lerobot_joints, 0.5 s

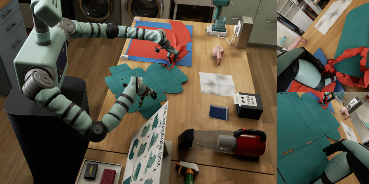R joints 55 34 -43 98 77 -86 39, 519 -44 945, -2 -1 -100, 71 71 -2, 81, tips 13 -11 103, 18 89 104, 4 89 105. L joints 60 47 -39 51 78 -57 16, 691 358 919, 7 1 -100, -99 14 -6, 0, tips 23 -24 103, 17 -35 103, 5 -30 101. Torso joints 276. Base. Camera 476 -1103 1966, 0 74 -67, 100 2 2
{"right_j1.pos": 55.4, "right_j2.pos": 33.7, "right_j3.pos": -42.6, "right_j4.pos": 98.3, "right_j5.pos": 77.3, "right_j6.pos": -86.1, "right_j7.pos": 39.5, "right_grip.pos": 100, "right_thumb_x.pos": 12.8, "right_thumb_y.pos": -10.5, "right_thumb_z.pos": 103.2, "right_index_x.pos": 17.8, "right_index_y.pos": 89.2, "right_index_z.pos": 104.2, "right_middle_x.pos": 3.5, "right_middle_y.pos": 89.3, "right_middle_z.pos": 105.4, "left_j1.pos": 60.2, "left_j2.pos": 46.5, "left_j3.pos": -39.5, "left_j4.pos": 50.6, "left_j5.pos": 77.8, "left_j6.pos": -56.9, "left_j7.pos": 16.1, "left_grip.pos": 0, "left_thumb_x.pos": 22.8, "left_thumb_y.pos": -24.2, "left_thumb_z.pos": 103.3, "left_index_x.pos": 17.3, "left_index_y.pos": -35.5, "left_index_z.pos": 103.0, "left_middle_x.pos": 4.6, "left_middle_y.pos": -29.8, "left_middle_z.pos": 101.0, "t1.pos": 275.9, "forward.pos": 0.0, "left.pos": 0.0, "turn_left.pos": 0.0}

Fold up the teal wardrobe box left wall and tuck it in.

{"right_j1.pos": 56.2, "right_j2.pos": 31.6, "right_j3.pos": -42.6, "right_j4.pos": 95.3, "right_j5.pos": 76.7, "right_j6.pos": -83.5, "right_j7.pos": 35.0, "right_grip.pos": 100, "right_thumb_x.pos": 12.6, "right_thumb_y.pos": -10.3, "right_thumb_z.pos": 103.3, "right_index_x.pos": 17.8, "right_index_y.pos": 89.0, "right_index_z.pos": 104.3, "right_middle_x.pos": 3.0, "right_middle_y.pos": 90.0, "right_middle_z.pos": 105.0, "left_j1.pos": 60.8, "left_j2.pos": 45.7, "left_j3.pos": -39.3, "left_j4.pos": 49.7, "left_j5.pos": 79.5, "left_j6.pos": -58.7, "left_j7.pos": 16.3, "left_grip.pos": 0, "left_thumb_x.pos": 15.8, "left_thumb_y.pos": -49.0, "left_thumb_z.pos": 92.8, "left_index_x.pos": 14.5, "left_index_y.pos": -20.0, "left_index_z.pos": 93.5, "left_middle_x.pos": 4.7, "left_middle_y.pos": -27.3, "left_middle_z.pos": 99.4, "t1.pos": 276.0, "forward.pos": 0.0, "left.pos": 0.0, "turn_left.pos": 0.0}
